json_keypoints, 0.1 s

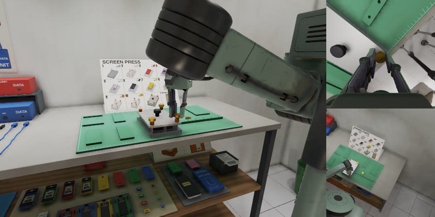R 531 196 87, 0 0 -100, -76 -65 0, 23. Base. Camera -40 462 284, 90 -33 -28, -34 -94 1
{"arm": {"points": [531.2, 196.0, 206.9, 547.8, 209.9, 86.9, 514.8, 181.9, 86.9]}, "base": [0.0, 0.0, 0.000]}

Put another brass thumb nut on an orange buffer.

{"arm": {"points": [531.3, 196.0, 205.9, 547.7, 200.0, 85.9, 515.0, 191.8, 85.9]}, "base": [0.1, 0.0, 0.000]}
